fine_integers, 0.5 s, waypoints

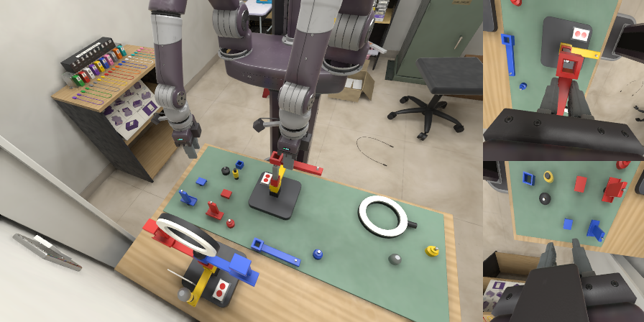R 438 -190 196, -1 0 -100, 94 34 -1, 32. L 399 134 230, 0 0 -100, -100 1 0, 21. Base. Camera 809 227 765, -53 -33 -78, -41 90 -11
43754,-18965,19625,-18006,-25686,98,3185,39874,13391,23037,-22097,22311,10,2085,0,0,0

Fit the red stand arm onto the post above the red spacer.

43759,-18969,19622,-18006,-25685,99,3185,40127,13133,19943,-22169,22206,-91,2,-5,14,2
